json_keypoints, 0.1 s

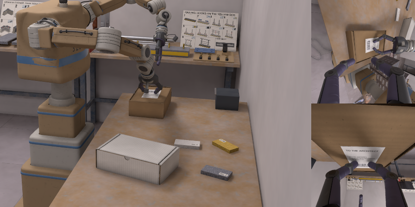R 430 39 90, 1 65 -76, -100 0 -1, 24, tips 0 -21 146, 0 20 146. L 430 201 198, 0 -58 -82, 0 -82 58, 40, tips 0 28 146, 0 -28 146. Base. Camera 785 -2034 786, -15 93 -34, 98 17 3
{"right": {"points": [429.2, -39.0, 180.6, 452.2, 39.2, 89.8, 408.2, 39.1, 89.3], "thumb": [0.0, -20.7, 146.0], "index": [0.0, 19.9, 146.3]}, "left": {"points": [430.7, 270.0, 295.8, 430.5, 176.5, 214.9, 430.5, 225.2, 180.5], "thumb": [0.0, 28.2, 145.9], "index": [0.0, -28.0, 146.3]}, "base": [0.0, 0.0, 0.000]}

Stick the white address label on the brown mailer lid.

{"right": {"points": [431.1, -32.9, 191.3, 457.3, 44.4, 99.5, 404.5, 44.4, 99.6], "thumb": [0.0, -28.6, 148.0], "index": [0.0, 20.2, 146.4]}, "left": {"points": [432.0, 270.2, 295.2, 431.8, 176.9, 214.1, 431.7, 225.6, 179.9], "thumb": [0.0, 28.1, 145.9], "index": [0.0, -28.1, 146.3]}, "base": [0.0, 0.2, 0.000]}
